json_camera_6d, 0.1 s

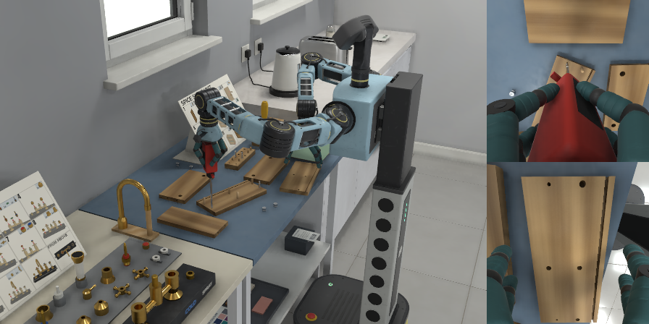R 238 -4 2286, 0 90 43, 95 13 -29, 112, tips 19 -66 131, 19 66 131, -19 66 131, -19 -66 131. L -113 -7 1973, 1 89 46, -89 -20 41, 15, tips 21 16 129, 19 -16 129, -19 -16 129, -19 19 130. Base. Camera 1869, 0 -90 -43
{"right": {"position": [0.238, -0.004, 2.286], "rotation": [0.319, -0.409, 0.855, 0.948, 0.135, -0.289], "gripper": 0.112, "thumb": [0.019, -0.066, 0.131], "index": [0.019, 0.066, 0.131], "middle": [-0.019, 0.066, 0.131], "ring": [-0.019, -0.066, 0.131]}, "left": {"position": [-0.113, -0.007, 1.973], "rotation": [-0.452, 0.410, -0.792, -0.892, -0.199, 0.406], "gripper": 0.015, "thumb": [0.021, 0.016, 0.129], "index": [0.019, -0.016, 0.129], "middle": [-0.019, -0.016, 0.129], "ring": [-0.019, 0.019, 0.130]}, "base": [0.000, 0.000, 0.000]}

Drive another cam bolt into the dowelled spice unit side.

{"right": {"position": [0.238, -0.004, 2.286], "rotation": [0.319, -0.409, 0.855, 0.948, 0.135, -0.289], "gripper": 0.112, "thumb": [0.019, -0.066, 0.131], "index": [0.019, 0.066, 0.131], "middle": [-0.019, 0.065, 0.131], "ring": [-0.019, -0.066, 0.131]}, "left": {"position": [-0.112, -0.002, 1.975], "rotation": [-0.452, 0.410, -0.792, -0.892, -0.199, 0.406], "gripper": 0.000, "thumb": [0.019, -0.008, 0.116], "index": [0.019, 0.021, 0.105], "middle": [-0.019, 0.021, 0.104], "ring": [-0.018, -0.021, 0.104]}, "base": [0.000, 0.000, 0.000]}
